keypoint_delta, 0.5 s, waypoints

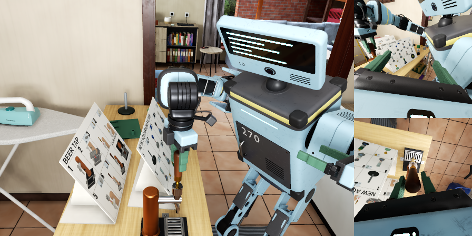R 25 483 629, 0 100 0, 43 0 -90, 41. L 379 407 590, -59 7 81, 80 21 56, 110. Base. Camera 783, 2 48 88, 100 -4 0

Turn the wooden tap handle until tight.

R500500500485501464516500536 L500500500 B500500500
